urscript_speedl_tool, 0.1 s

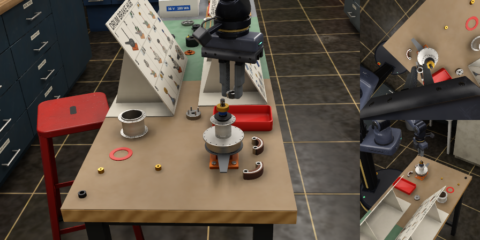R 78 389 817, -2 100 -1, -88 -1 48, 17. Camera 573, -3 48 88, 100 7 0

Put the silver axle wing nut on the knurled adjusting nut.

speedl(in_tool([-0.064, 0.068, -0.008, 0.03, 0.03, -0.88]), a=5)
rq_move(255)
